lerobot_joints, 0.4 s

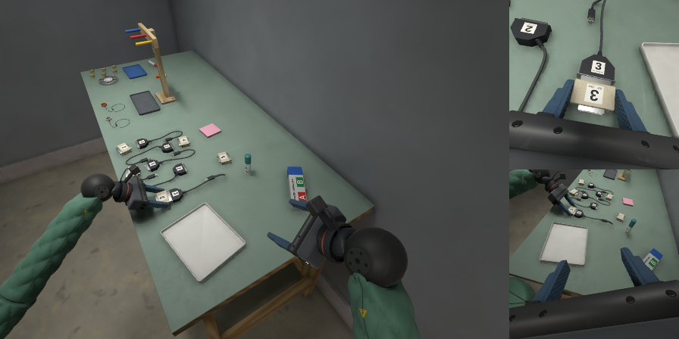R joints 48 17 -46 112 -95 74 -53, 635 174 272, -16 84 -52, 85 39 36, 78. L joints -27 10 47 132 -127 71 -28, 419 588 19, 77 -3 -64, -4 -100 0, 59. Torso joints 743. Camera 415 -72 748, 35 61 -71, 88 -48 2
{"right_j1.pos": 47.8, "right_j2.pos": 17.2, "right_j3.pos": -46.2, "right_j4.pos": 112.2, "right_j5.pos": -94.9, "right_j6.pos": 73.9, "right_j7.pos": -52.8, "right_grip.pos": 71, "left_j1.pos": -27.1, "left_j2.pos": 10.1, "left_j3.pos": 46.7, "left_j4.pos": 132.5, "left_j5.pos": -127.3, "left_j6.pos": 71.3, "left_j7.pos": -27.8, "left_grip.pos": 54, "t1.pos": 742.9}

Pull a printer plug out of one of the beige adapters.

{"right_j1.pos": 48.5, "right_j2.pos": 16.3, "right_j3.pos": -47.7, "right_j4.pos": 110.7, "right_j5.pos": -95.2, "right_j6.pos": 74.7, "right_j7.pos": -54.8, "right_grip.pos": 71, "left_j1.pos": -26.4, "left_j2.pos": 12.8, "left_j3.pos": 48.4, "left_j4.pos": 135.5, "left_j5.pos": -126.2, "left_j6.pos": 75.0, "left_j7.pos": -23.6, "left_grip.pos": 45, "t1.pos": 743.0}
